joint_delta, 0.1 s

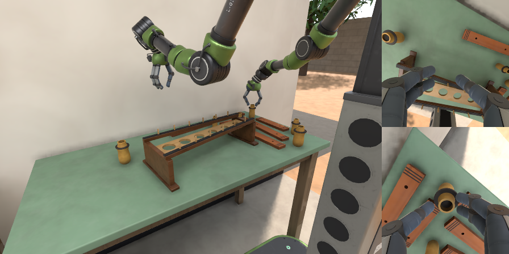R joints 13 32 45 40 -60 106, 673 -300 100, 0 0 -100, -71 -71 0, 35, tips 0 -27 146, 12 25 147, -12 25 147. L joints 20 23 95 43 -110 110, 579 327 312, 0 0 -100, 37 -93 0, 32, tips 0 25 146, 12 -24 147, -12 -24 147. Torso joints 797. Base. Camera -305 623 475, 84 -40 -38, -45 -89 -4

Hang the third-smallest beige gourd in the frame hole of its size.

R500507473508517484500t500500499i500500500m500500500 L500500500500500500499t500501499i500500499m500500499
